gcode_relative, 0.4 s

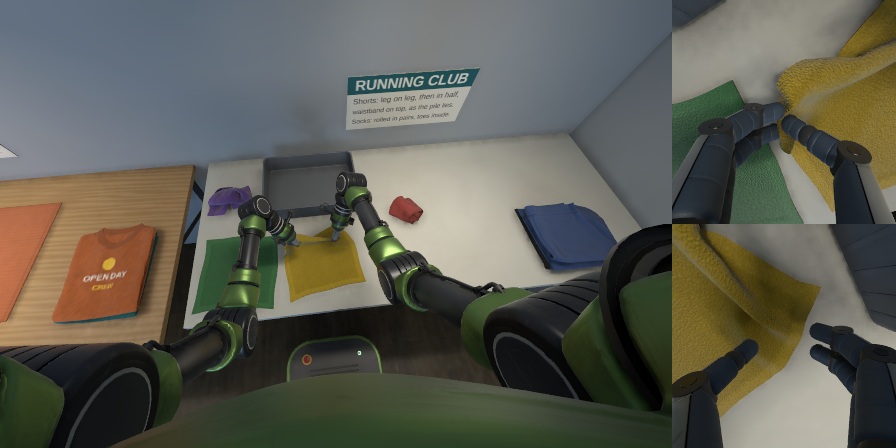R 553 -75 864, 11 0 -99, 86 -50 9, 49, tips 0 -34 146, 12 32 147, -12 33 147. L 526 124 860, 14 0 -99, -50 -86 -7, 0, tips 0 6 141, 12 -8 144, -12 -9 144. Base. Camera 100 -7 1739, 48 -5 -88, -11 -99 0

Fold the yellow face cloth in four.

T1 G91 G1 X10.2 Y4.5 Z-2.6 A0.6 B0.1 C-10.4 S42.1
T1 M100 (thumb) 0.0 2.9 0.0
T1 M100 (index) 0.0 -2.8 0.0
T1 M100 (middle) 0.0 -2.5 0.0
